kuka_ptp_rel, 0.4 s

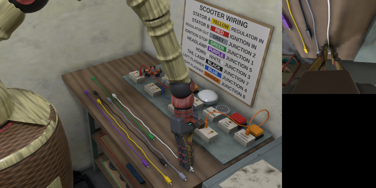R joints 116 51 25 82 -44 30 -66, -313 -498 24, -31 15 -94, -18 -98 -10, 11. Torso joints 387. Base. Camera -707 132 806, 58 -59 -56, -71 -71 0

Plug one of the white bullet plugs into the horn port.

PTP_REL {A1 0.10, A2 -6.66, A3 2.93, A4 3.31, A5 -3.55, A6 -3.61, A7 8.57}
GRIP(0.0)
